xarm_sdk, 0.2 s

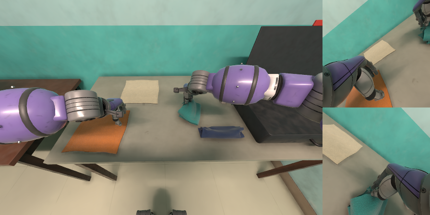R 588 -139 95, 1 -6 -100, 100 -6 1, 0, tips 15 36 125, 22 51 126, 2 49 126, -12 47 122. L 449 181 123, 1 0 -100, -100 0 -1, 50, tips 15 -15 124, 21 -79 125, 4 -79 125, -13 -80 122. Base. Head 0 49. Camera 162 0 519, 66 0 -75, 0 -100 0
right.set_servo_cartesian([587.8, -138.5, 94.7, 179.2, 3.4, 86.8])
right.set_gripper_position(0)
right.move_thumb(14.9, 35.6, 125.0)
right.move_index(21.7, 50.7, 125.8)
right.move_middle(2.0, 48.6, 125.9)
right.move_ring(-12.4, 47.0, 121.7)
left.set_servo_cartesian([448.6, 180.8, 123.5, -179.4, 0.0, -90.0])
left.set_gripper_position(440)
left.move_thumb(14.9, -14.6, 124.2)
left.move_index(21.0, -79.2, 125.3)
left.move_middle(4.0, -79.4, 125.4)
left.move_ring(-12.6, -79.6, 122.0)
base.move(0.0, 0.0, 0.0)
head.move(0.1, 48.8)

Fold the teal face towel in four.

right.set_servo_cartesian([586.7, -152.1, 102.9, 179.3, 3.4, 85.5])
right.move_thumb(18.1, 66.9, 110.9)
right.move_index(19.2, 32.3, 117.2)
right.move_middle(4.6, 39.3, 120.9)
right.move_ring(-12.1, 47.4, 121.2)
left.set_servo_cartesian([448.6, 180.8, 123.4, -179.4, 0.0, -90.0])
left.move_thumb(15.0, -14.4, 124.2)
left.move_index(20.9, -79.3, 125.3)
left.move_middle(4.1, -79.0, 125.4)
left.move_ring(-12.6, -79.8, 122.1)
base.move(-0.1, -0.2, 0.0)
